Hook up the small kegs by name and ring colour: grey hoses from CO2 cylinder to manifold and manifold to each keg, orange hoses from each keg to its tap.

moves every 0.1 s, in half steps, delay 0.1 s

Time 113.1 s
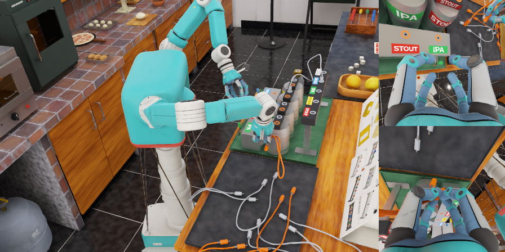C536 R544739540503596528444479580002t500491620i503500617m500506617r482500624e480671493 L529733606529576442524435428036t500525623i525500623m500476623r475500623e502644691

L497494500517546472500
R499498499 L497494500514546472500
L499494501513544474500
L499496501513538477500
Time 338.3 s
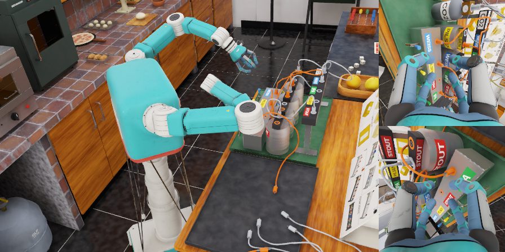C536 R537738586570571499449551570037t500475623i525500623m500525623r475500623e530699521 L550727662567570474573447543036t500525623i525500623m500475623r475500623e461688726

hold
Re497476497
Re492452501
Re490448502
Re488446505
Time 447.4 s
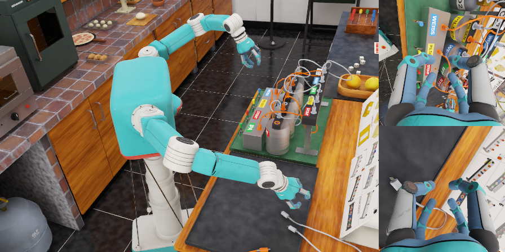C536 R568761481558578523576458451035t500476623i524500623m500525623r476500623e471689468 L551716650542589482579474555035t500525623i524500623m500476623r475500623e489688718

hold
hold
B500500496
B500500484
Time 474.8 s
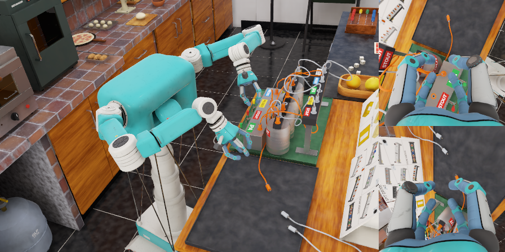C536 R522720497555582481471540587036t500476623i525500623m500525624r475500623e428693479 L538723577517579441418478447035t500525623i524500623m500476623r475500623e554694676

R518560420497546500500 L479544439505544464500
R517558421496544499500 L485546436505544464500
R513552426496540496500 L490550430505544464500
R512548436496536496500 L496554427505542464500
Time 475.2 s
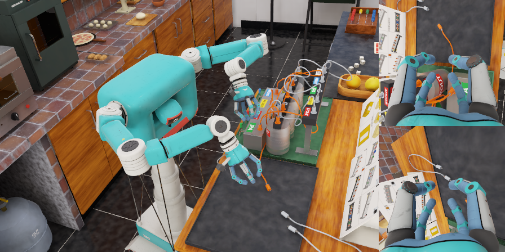C536 R526735477543581461505542591036t500476623i525500623m500525624r475500623e434700480 L533734562517576438402507481035t500525623i524500623m500476623r475500623e557701658

R511538448496528496500 L504560423505542464500
R509526463497520497500 L512564420506542463500
R503512481499512499500 L515566417506542463500
R498500496499504499500 L519564415505540464500
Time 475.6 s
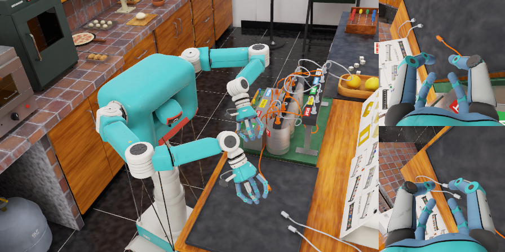C536 R529743466537579452522543587036t500476623i525500623m500525624r475500623e438704482 L535746547517575436405530510035t500525623i524500623m500476623r475500623e556706647

L524564419504534469500
L524562425504528474500
L518552441502518483500
L512536460499508492500
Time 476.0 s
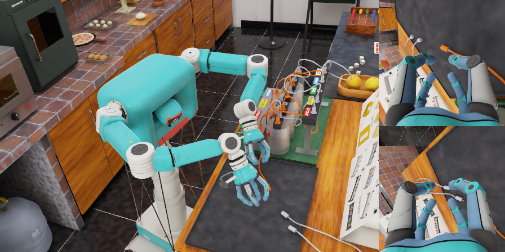C536 R529744466536579450524544587036t500476623i525500623m500525624r475500623e438704482 L540761528517573433421550535035t500525623i524500623m500476623r475500623e552712633

L506518481500502497500
hold
L499496501500500500500
L499496501
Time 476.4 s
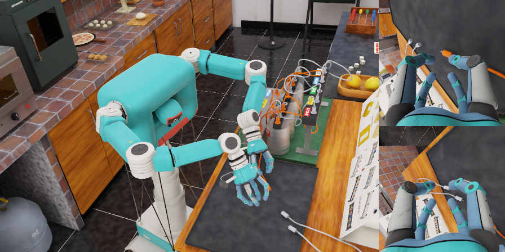C536 R529744466536579450524544587036t500476623i525500623m500525624r475500623e438704482 L541767522517572433424553538035t500525623i524500623m500476623r475500623e549715628

hold
L499500499
L502512486
L505528470501498501500
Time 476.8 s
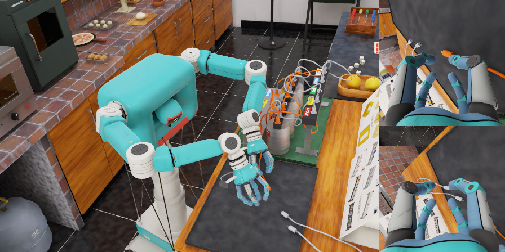C536 R529744466536579450524544587036t500476623i525500623m500525624r475500623e438704482 L541767522517572433424553538035t500525623i524500623m500476623r475500623e549716627

L509538463
L509540465501498499500
L503532481
L500520494500500500500
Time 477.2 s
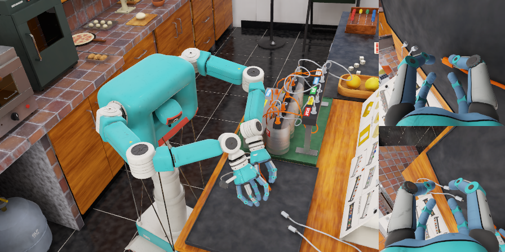C536 R529744466536579450524544587036t500476623i525500623m500525624r475500623e438704482 L544776514518573434424553538035t500525623i524500623m500476623r475500623e544721620

L500508500
Lt500502501
L501502501
hold
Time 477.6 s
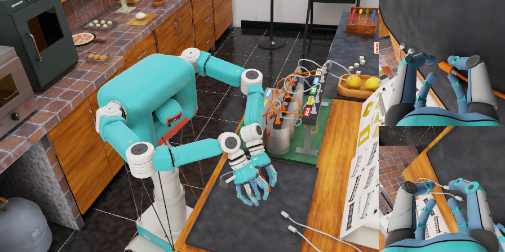C536 R528743466536579450524544587036t500476623i525500623m500525624r475500623e438704482 L543777514517573434424552538033t500522622i524500623m500476623r475500623e544722620

R500498500 Lt500499501i497500500m500504500r505500499
L501504501t500490501i489500500m500511500r513500499
L501508501m500511500r513500500
L501508501t500496499i494500498m500505498r506500498
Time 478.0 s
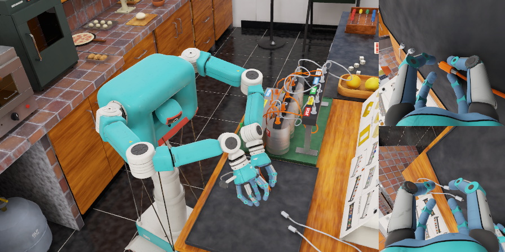C536 R529744466536579450524544587036t500476623i525500623m500525624r475500623e438704482 L543778514517573434424552538022t500517623i519500623m500481623r481500623e544722620

L500506503t500487491i478500486m500522485r524500484
Lt500475479i466500469m500534468r538500465
L499504501t500471475i465500463m500535463r542500457
Li471500470m500529471
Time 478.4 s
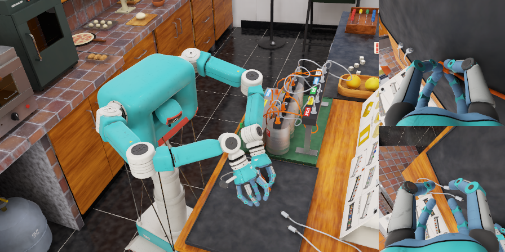C536 R529744466536579450524544587036t500476623i525500623m500525624r475500623e438704482 L544779514518573434424553537006t500513621i505500616m500494615r484500621e544723620

Lt500472476i472500472
Lm500529473
hold
hold
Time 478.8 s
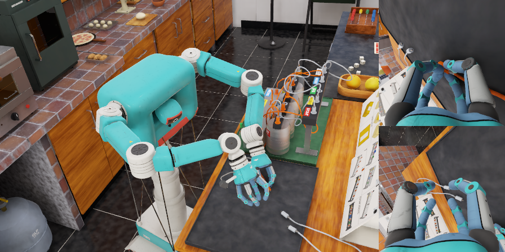C536 R529744466536579450524544587036t500476623i525500623m500525624r475500623e438704482 L544779514518572433424553537005t500513620i505500615m500495615r485500621e544723620

Le500486494
L496502502e499468492
Le498460487
Le495458485
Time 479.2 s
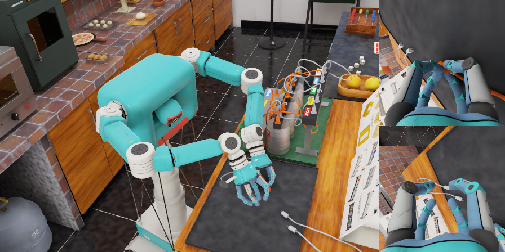C536 R529744466536579450524544587036t500476623i525500623m500525624r475500623e438704482 L544779514518572433424553537005t500513620i505500615m500495615r485500621e544717618

L494502500e490456481
Le489460482
hold
hold
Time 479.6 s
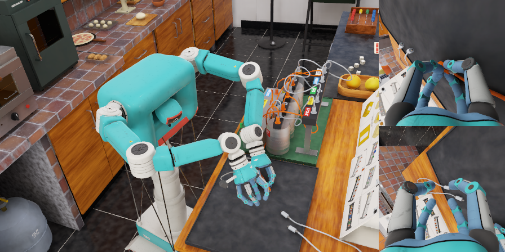C536 R529744466536579450524544587036t500476623i525500623m500525624r475500623e438704482 L544779514518572434424553537005t500513620i505500615m500495615r485500621e542709615

hold
L492476512
L486450525
L484420534499496504500t500474479i474500474m500527475r539500462
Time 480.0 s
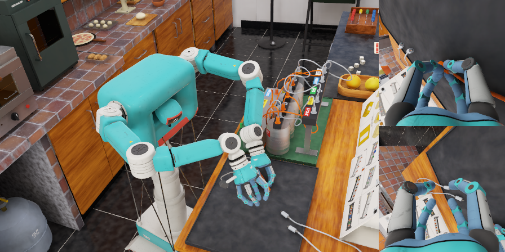C536 R529744465536579450524544587036t500476623i525500623m500525624r475500623e438704482 L543778515518573434424553537005t500513620i504500615m500495615r485500621e543708616

L480410538498490509500t500479484i479500482m500522482r534500471
L482424524494476519500t500481487i482500485m500519486r532500475
L485450508492464530500
L489468498489458536500
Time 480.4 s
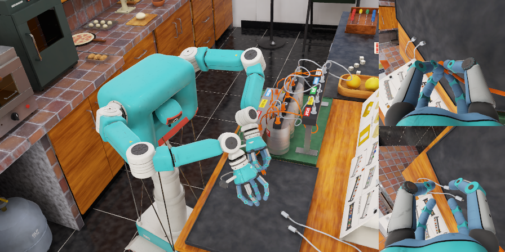C536 R529743466536579450524544587036t500476623i525500623m500525624r475500623e438704482 L540761521519573434417547529005t500513620i505500616m500495615r484500621e547698623

L488472495488456535500
L487474497488456535500
L487474497488456535500
L488474495488456535500e497502495
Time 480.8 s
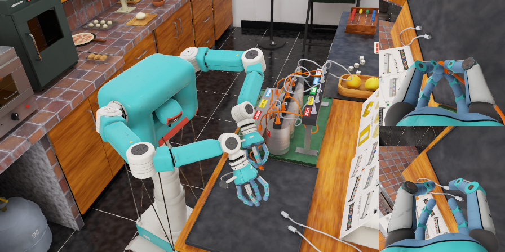C536 R529744465536579450524544587036t500476623i525500623m500525624r475500623e438704482 L537754520521573435402520491005t500513620i505500616m500495615r484500621e547700623

L488474495488456535500
L488472495486456533500
L488474495486456533500
L488474495485456535500
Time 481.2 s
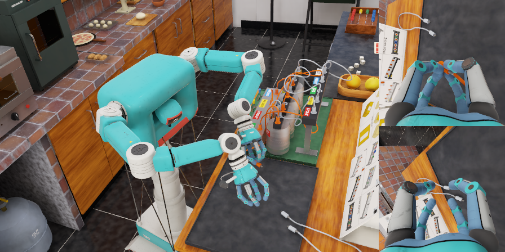C536 R529744466536579450524544587036t500476623i525500623m500525624r475500623e438704482 L535749519524573436409493458005t500513620i505500616m500495615r484500621e546701621

L488474495485456535500
L487474497486456533500
L487474497485456532500
L488474495485458532500
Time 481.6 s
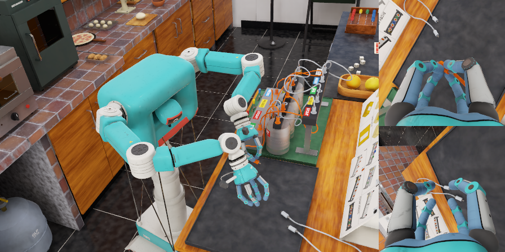C536 R529744466536579450524544587036t500476623i525500623m500525624r475500623e438704482 L532744518527573437433467433005t500513620i505500616m500495615r484500621e545703619

L490476496486462528500
L491482498489470522500
L491486498491478516500
L496490499495488509500
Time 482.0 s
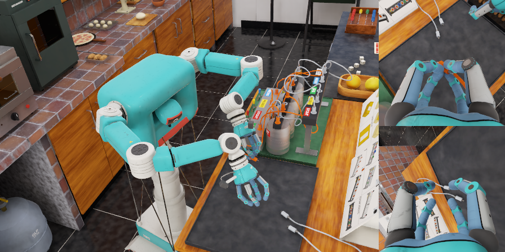C536 R529744465536579450524544587036t500476623i525500623m500525624r475500623e438704482 L531740517529572437460449423005t500513620i505500616m500495615r484500621e544704617

hold
hold
Lt500478486i480500485m500521485r534500474 B500500501
B500500510
